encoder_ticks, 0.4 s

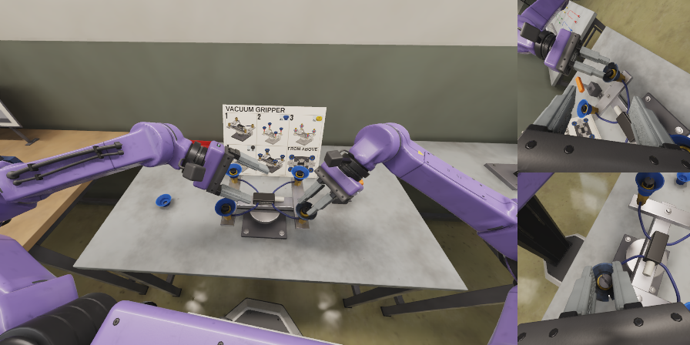R joints 84 53 110 114 95 100 -98, 382 -77 217, -33 55 -77, 78 62 11, 26. L joints 121 74 77 134 -29 -50 93, 373 62 289, 9 -86 -51, -47 42 -78, 74. Torso joints 686. Base. Head 9 48. Camera 129 12 600, 66 11 -74, 16 -99 0
3001,2647,3297,3347,3132,3190,936,26,3419,2886,2929,3577,1721,1477,3102,74,686,0,0,2048,2151,2590

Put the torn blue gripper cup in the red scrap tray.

2827,2826,3396,3476,3310,2844,1238,26,3379,2826,2980,3564,1654,1457,2699,74,686,0,0,2048,2150,2590
